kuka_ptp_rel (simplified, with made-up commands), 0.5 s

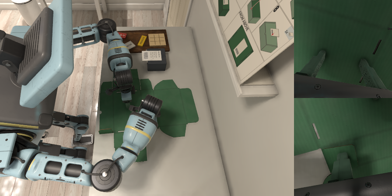R joints 121 19 -89 80 -89 85 -120, 577 -58 32, 0 10 -99, -1 99 10, 0. L joints 119 26 -90 107 -95 89 -96, 469 74 15, 2 0 -100, -6 100 0, 76. Torso joints 318. Base. Camera 507 -408 898, 7 48 -87, 100 -9 3

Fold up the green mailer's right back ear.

R: PTP_REL {A1 -0.85, A2 -0.52, A3 -0.62, A4 -0.63, A5 -0.80, A6 -0.54, A7 -0.08}
R: GRIP(0.1)
L: PTP_REL {A1 -0.02, A2 -0.01, A3 -0.01, A4 -0.09, A5 0.01, A6 -0.01, A7 -0.07}
L: GRIP(76.0)
